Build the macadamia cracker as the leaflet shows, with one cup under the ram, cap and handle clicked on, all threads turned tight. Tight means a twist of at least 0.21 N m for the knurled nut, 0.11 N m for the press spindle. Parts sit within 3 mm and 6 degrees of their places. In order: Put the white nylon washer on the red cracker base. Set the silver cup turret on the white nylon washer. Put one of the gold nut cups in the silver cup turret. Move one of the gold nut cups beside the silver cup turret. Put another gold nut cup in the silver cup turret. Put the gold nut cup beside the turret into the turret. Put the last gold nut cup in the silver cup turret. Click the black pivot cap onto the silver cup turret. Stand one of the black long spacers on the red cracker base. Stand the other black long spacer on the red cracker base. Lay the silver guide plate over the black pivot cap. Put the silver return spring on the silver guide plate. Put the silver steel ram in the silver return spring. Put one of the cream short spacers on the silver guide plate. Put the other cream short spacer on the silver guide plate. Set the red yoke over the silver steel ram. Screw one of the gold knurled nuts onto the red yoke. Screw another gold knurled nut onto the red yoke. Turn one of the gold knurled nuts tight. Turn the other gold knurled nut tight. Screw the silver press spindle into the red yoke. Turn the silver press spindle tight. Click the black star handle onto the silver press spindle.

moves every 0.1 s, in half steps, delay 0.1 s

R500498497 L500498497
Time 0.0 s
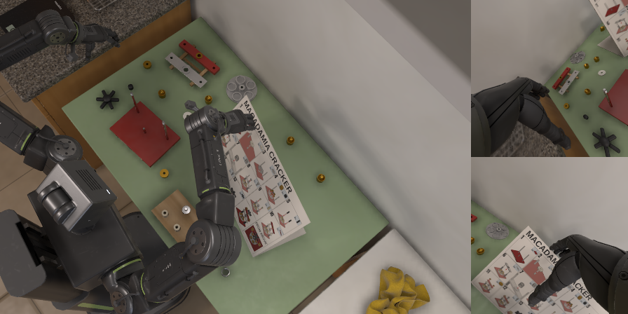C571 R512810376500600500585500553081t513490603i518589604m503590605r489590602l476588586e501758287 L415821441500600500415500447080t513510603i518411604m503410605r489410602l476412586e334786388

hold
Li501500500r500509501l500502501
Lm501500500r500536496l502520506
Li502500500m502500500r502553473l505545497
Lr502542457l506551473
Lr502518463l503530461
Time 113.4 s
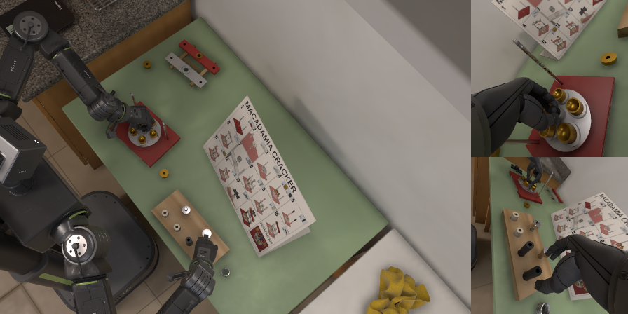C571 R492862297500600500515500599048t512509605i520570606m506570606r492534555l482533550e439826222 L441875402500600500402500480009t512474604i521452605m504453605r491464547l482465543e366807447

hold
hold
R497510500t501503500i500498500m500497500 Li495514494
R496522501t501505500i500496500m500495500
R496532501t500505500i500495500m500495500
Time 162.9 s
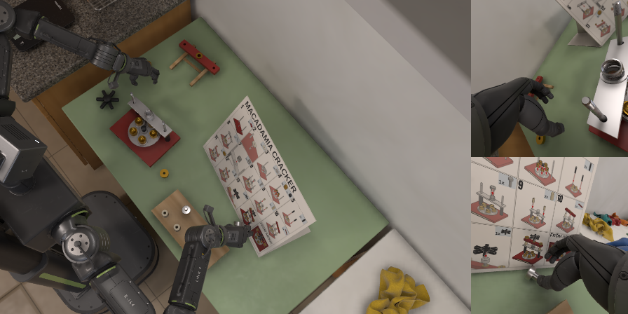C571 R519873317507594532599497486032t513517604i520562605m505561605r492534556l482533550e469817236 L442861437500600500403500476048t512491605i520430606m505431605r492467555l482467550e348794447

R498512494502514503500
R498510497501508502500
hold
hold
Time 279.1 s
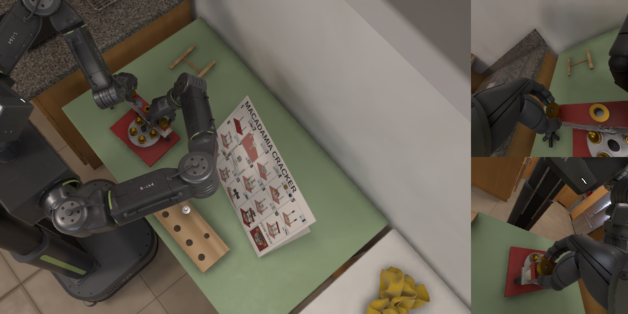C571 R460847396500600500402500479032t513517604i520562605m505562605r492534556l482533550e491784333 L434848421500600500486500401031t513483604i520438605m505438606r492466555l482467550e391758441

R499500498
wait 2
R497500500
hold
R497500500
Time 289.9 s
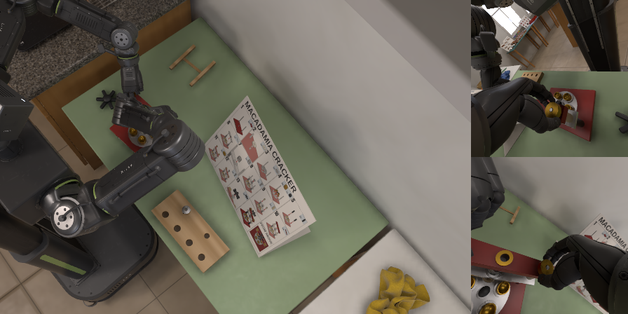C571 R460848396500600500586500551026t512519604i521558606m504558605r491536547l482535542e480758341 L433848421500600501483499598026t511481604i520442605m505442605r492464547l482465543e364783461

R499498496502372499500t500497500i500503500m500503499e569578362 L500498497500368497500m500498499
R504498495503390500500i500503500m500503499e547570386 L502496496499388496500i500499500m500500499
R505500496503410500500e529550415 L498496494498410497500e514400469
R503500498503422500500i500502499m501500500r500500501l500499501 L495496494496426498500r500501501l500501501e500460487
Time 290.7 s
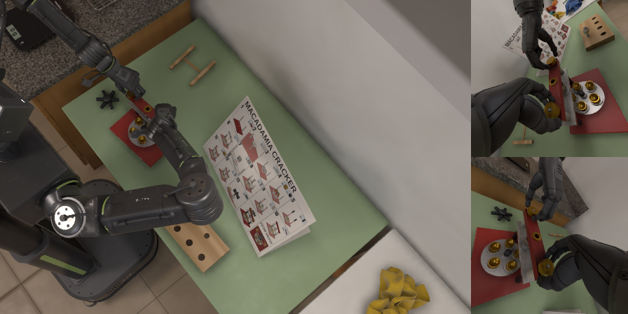C571 R460848396500600499489501599033t513516604i520562605m505561605r491534551l481533546e492767315 L433849420498600500403498526031t512482604i520439605m505439605r492465549l481465545e355768460

R504496502502438499500r500499503l501500503 L502498499500434497500r500500502
R504498502502426499500 L502498499500424497500l500500501
R500500500502406499500l500500501 L500498497502406499500r500500502l500500501e561520494
R499500496501384502500r500501501 L500498497500386500500l500500501e597496479
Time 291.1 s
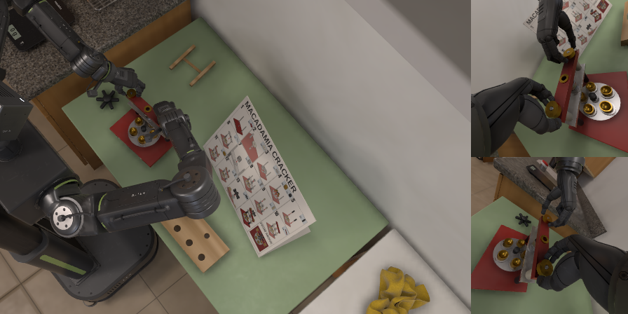C571 R460848396501600499455501589033t513516604i520562606m505561605r492533554l482533549e491766316 L433848421499600500401499487031t512482604i520439605m505438605r492466553l482467549e356775461

R498498494501366504500 L499498496500368500500r500500502e636456451
R496496495501356504500 L500498497502358499500e659416422
R494496499501352504500 L499498498503354500500e664390388
R494496499500364503500e475514609 L498496501506364501500e639398382
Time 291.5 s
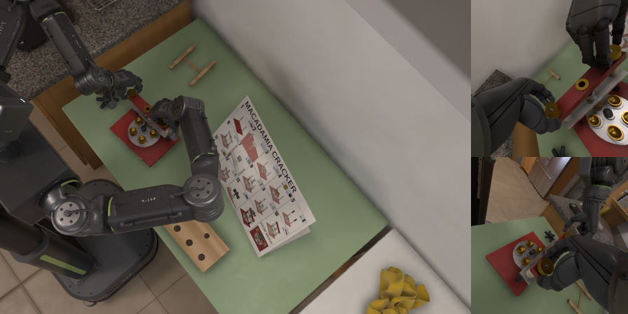C571 R460848396501600499408502540033t513516604i520562606m505561605r492534555l482533550e494782320 L434849420500600498431498427031t512482604i520439605m505438605r492466555l482467550e373771456

R494498499501406502500 L497496500506404501500
R494498499500450500500 Le545466450
hold
L496498501
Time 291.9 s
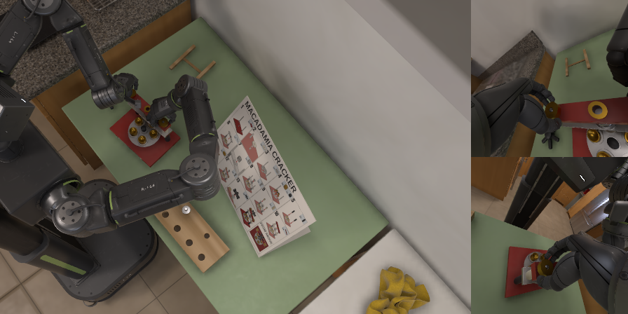C571 R460848396499600500402499481033t513516604i520562606m505561605r492534555l482533550e491784333 L434848420501600500485500401031t512482604i520439605m505438605r492466555l482467550e391759442

hold
Rt500501500i500498499 Li500501500
Rt500505500i500494500m500496501 L499500498500502500500t500496500i500505500m501504500
R499500498499504498500 L497500500500506500500e501490494
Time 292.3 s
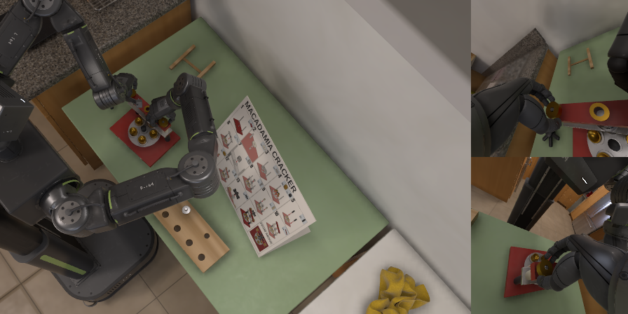C571 R460848396500600500402500479032t513517604i520561605m505561605r492534555l482533550e491784334 L433848420500600500487500401031t512482604i520439605m505438605r492466555l482467550e391758441

R499500498500514500500t500504500i500496500m500495500 L497500500500516500500i500505500m500504500e499478488
R497500500500528500500t500499500i500496500m500494500 L497498500500528500500i499500500m500504501
R497500500502560499500i500499500m500494500e513488458 L497498500500558500500t500501500m500504500e472476506
R499498498502594499500t500507499i500497499m500498499 L499498498500592500500t501495499i499504499m500501499e441488538
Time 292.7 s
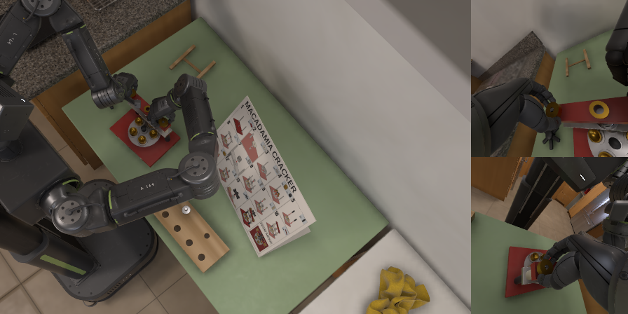C571 R460848396500600500401500485025t513519605i520556606m505556606r492534555l482533550e491784332 L433848421500600500480500402025t512480604i520442606m505442605r492466555l482467550e391755439

R500498500500622500500t501516497i499493498m500494497r500500498l500500498 L499500498498622501500t501487497i499509498m500504498r500500498l500500498e404518573
R500498500500636500500t502523493i499489496m499490495l501500498 L498500497498636501500t501479494i499511497m500507497e368558600
R498498501501636502500i498488496m499488494r500500498 L497498500499636498500t500478493i499511497m500509496r500500498l501500498e349584605
R497498502503632500500t503521493i498487496m499487494r500500498l501500498 L496498501500632497500i499512497m499510496r500500498l501499498e351592588
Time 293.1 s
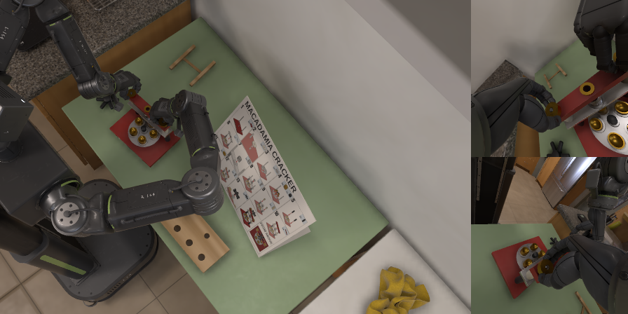C571 R460848396501600499409502542022t512521604i520555605m505556606r492534554l482533548e493779321 L434848420499600500429499429022t513478604i519444605m505443605r492466553l482467548e379756448

R498498501504616502500m500488495r500500498 L497498502500614497500m499511496r499500498e379576559
R498496497502586503500t502523493m500489496r500500498l500500498e442364546 L497498502500588497500r499500498l500500498e413552534
R498496494501560504500i498490497r500500498l500500498e460420530 L497498502499562496500r500500498l500500498
R496498495500544503500e498496491 L498498501499548498500e467516510
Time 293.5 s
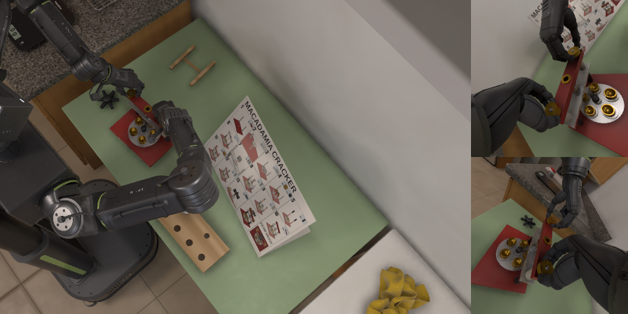C571 R460849396501600500455501590021t513520604i520554605m506554605r492534551l483533546e488758321 L433848420499600501401499488021t513477604i520444605m505443605r491466551l482466546e359768459

R498498497501540502500r500500498l500501498 L498498501499540498500r500499498l500500498
R499498498502540499500 L500498500500538500500
R499498498502542499500 L497498500500538500500
R499498498502540499500t506522493i498489496m499487495r500501499l500501499 L498498501500536500500r500499498l500499499
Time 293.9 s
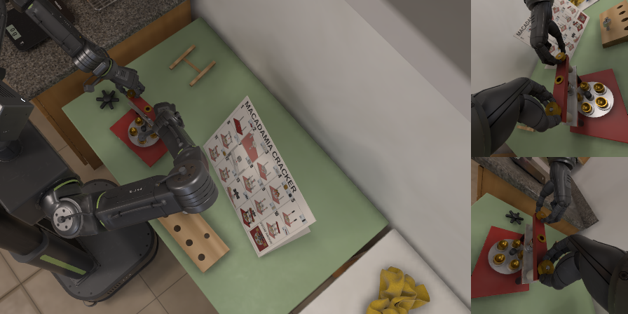C571 R460848396500600499478501597021t510521604i520554605m506556605r492534549l482534544e489761318 L433848420500600500401500514021t514477604i520444606m505443605r492465549l482466544e354770460

hold
R499498498500516500500 L498498501500512500500
R499498498500506500500
R499498498t506522493r499501499
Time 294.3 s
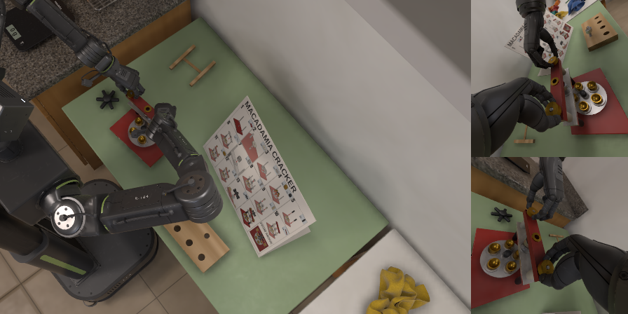C571 R460848396500600500494500600021t511521604i520554605m506556606r492535548l482535543e491767315 L433848421500600500404500529021t514477604i520444606m505443605r492464547l482465543e355766459

L500498500500500500500t498480493
hold
hold
R499498498500516500500 L497500500500514500500e505488496
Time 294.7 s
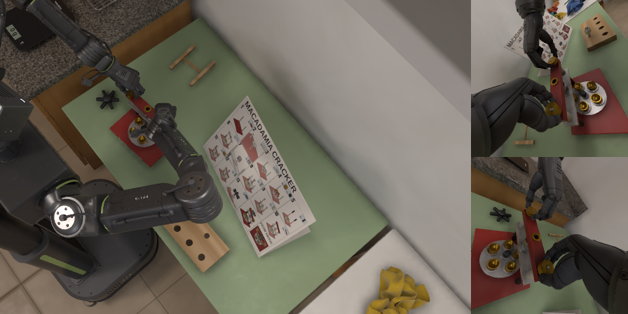C571 R460848396500600500495500600021t511521604i520554605m505556605r491535547l482535543e492767315 L433848421500600500405500530021t513477604i520444606m505443605r492464547l482465543e355766459

R499498498500538500500t507522493r500501499 L498500501501538502500e506492498
R499498498500560500500 L500500500501558502500e496532511
R499498498500574500500 L500498500500572500500
R499498498500582500500 L498498501499580498500
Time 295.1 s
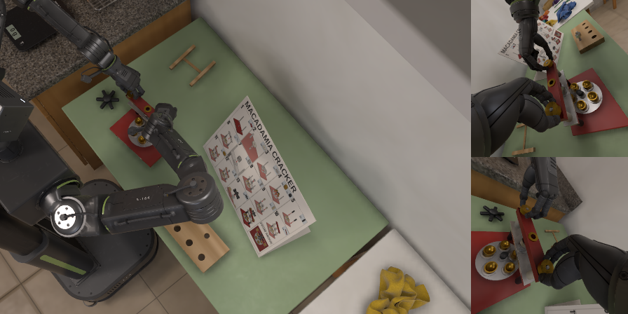C571 R460848396500600500511500599021t512522604i520555605m505556606r491536547l482535543e492770315 L433848420499600501411499545021t513477604i520444606m505443605r492464547l482465543e356766459

R497498500502584499500 L498498501497584500500
R498498497502586499500e489512568 L498498501497586500500
R496498498500586500500e479486581 L500498500497586500500
R496498498499574498500e472468582 L499498498497574500500
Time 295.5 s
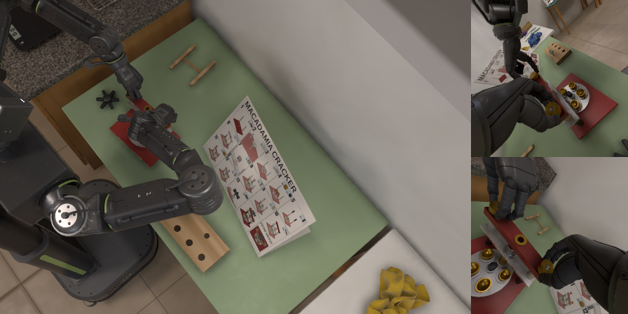C571 R460848396500600500553500584021t512522604i520555605m506556606r491536547l482535543e492774322 L433848421500600501439499579021t513477604i520444606m505443605r492464547l482465543e355778462

R498498497499548498500 L499498498497548500500
hold
Rt510522492i498488496m499485494 L499498498500508500500
hold
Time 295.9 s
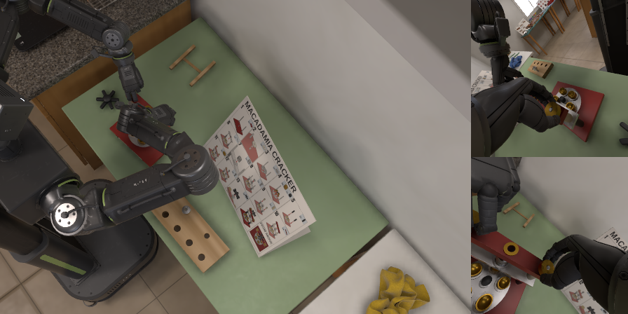C571 R460848397500600500577500564021t509522604i520554605m506557606r491536547l482535543e489771332 L433848421500600500467500594021t512477604i520444606m505443605r492464547l482465543e360783462

hold
R499498496500500500500t509517495i498490497m498488495e495490504 L499498498500496500500t499484495i498510497m500509497
R500498497500494500500t503507499i499496499m499495499e494482499 L500498497500492500500t500494499i499504499m500503499
R500496497500484500500t500499500i500501500m500501500e497482490 L500498497500480500500t500501500i500499500m500499500
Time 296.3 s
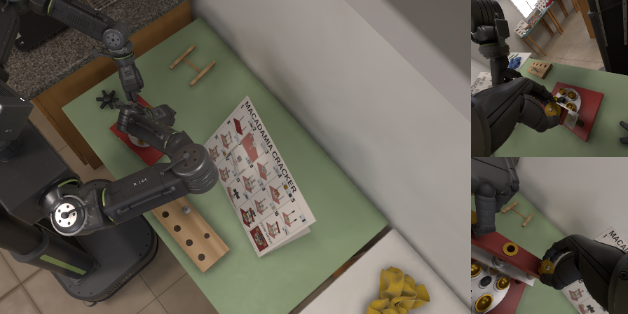C571 R460848396500600500577500563021t510522604i521554605m506557606r491536547l482535543e489770333 L433848421500600500468500595021t512477604i520444606m505443605r492464547l482465543e360783462

R500498497500466500500t500499500i500501500 L500498497501464502500t500501500m500499500
R500498497500434500500t500499500i500502500m500502500e513490445 L499498498501432502500t500501500i500498500m500499500
R500498497500404500500t500498500i500502500m500502500e521500419 L500500500501404502500t500502500i500498500m500498500
R499498496500394500500t500496500i500505500m500504500r500500501l500500501e524514409 L499498498500394500500t500504500i500496500m500496500
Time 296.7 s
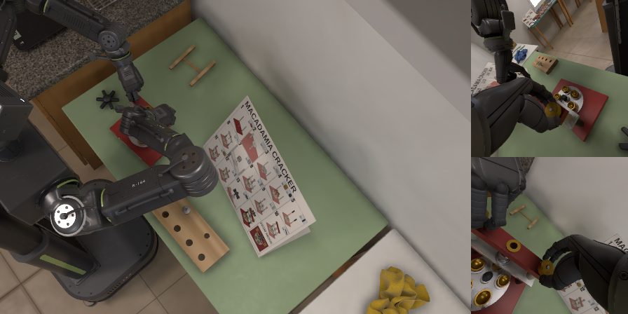C571 R460848397500600500566500575025t510520604i521556605m506559606r491536547l482535543e489768329 L433848421500600500452499588025t512479604i520442606m505441605r492464547l482465543e357781462

R502498496502398499500t502497500i499505500m500503499r500499503l500500502e520524417 L498498497499400498500t500503500e489428486
R502498496503406500500l500499502e513524435 L498496494499408498500m500499500
R502498499501412502500t502500500m499500499r500498505l501498505e507512457 L498496494499414498500m500501500r500500503l500500502
R499498498501414502500r500500503 L499496496499416498500t501501500r500501503l500501503
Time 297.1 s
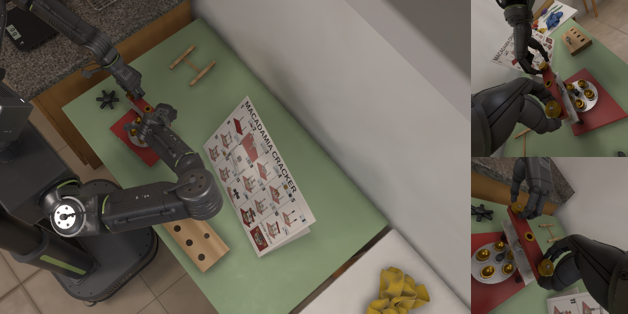C571 R460848396501600499515501599033t511516604i521561605m506562605r491535549l482534545e492770316 L433849421499600501412498547032t512482604i520438606m505437605r492464547l482465543e354770460

R498498501501418502500t501501500r500500503l500500503e490470507 L500496500500416497500r500502506l501502505
R501496504503418500500r500500502l500500502e500500503 L500496500499414496500r500501503l500501503
R502496506503416500500e514556492 L500498500500412497500r500500503l500500503
R501496502503410500500r500500502 L502498499500408497500r500500502
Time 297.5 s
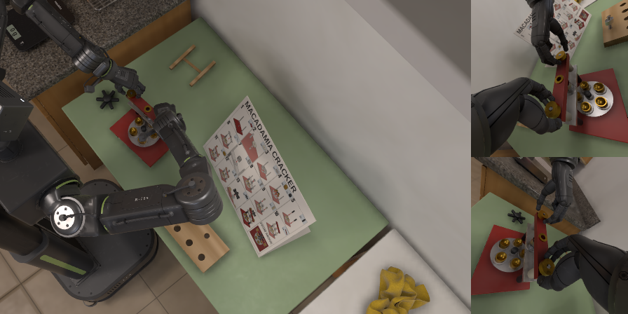C571 R460849396501600498468502595032t512517604i520562605m505562605r492534553l482533549e492768314 L433848421499600500400499503032t513483604i520438606m505438605r492466552l482467547e354774461

R500498497502396503500 L503498498502398499500m501500500e577514492
R499498496502384503500r500500501 L502498496502386499500r500500502l500500501e611478471
R496498498502402503500 L500498497502404499500r500500501e606460464
R494498499502438503500 L497498500502438499500
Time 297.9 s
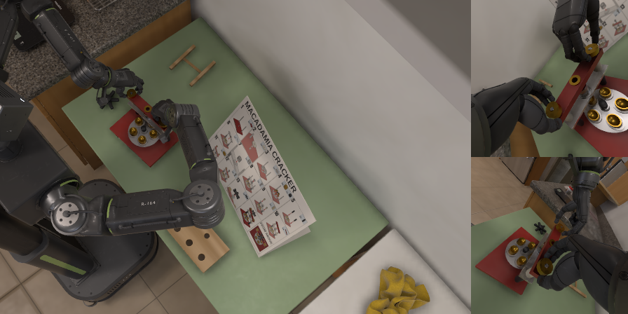C571 R461848396501600499423502564032t512517604i520562605m505562605r492534555l482533550e494781315 L434848420500600499414499450032t513483604i520438606m505438605r492466555l482467549e364777460

R494496499501472502500 L497498500503472500500
R496498498 Ll501500501
hold
L497500500
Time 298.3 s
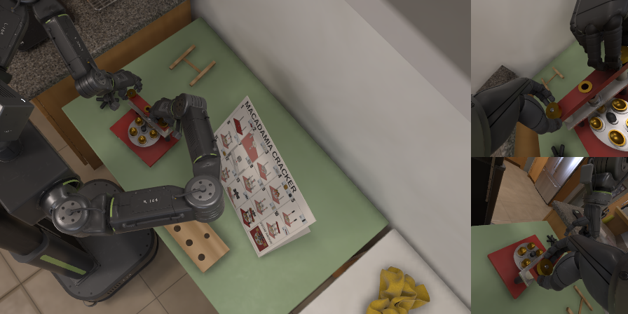C571 R460848396500600500409500541032t512517604i520562605m505562605r492534555l482533550e494785319 L434848420500600500430500428032t513483604i520438606m506438605r492466555l482467550e373773457

Rt500504500i500496500m500497500 Lt500497500i500506499m500504500
R499500498500504500500t500505500i500495500m500496500 L498500501500504500500t500496500i500507499m500505500e497490500
R496498498500510500500i500495500m500496500 L497500500500510500500t500496500i500506500m500505500e494484499
R496498498500522500500t500499500i500495500m500496500 L497498500500522500500t500496500i499500500m500505500e486484498
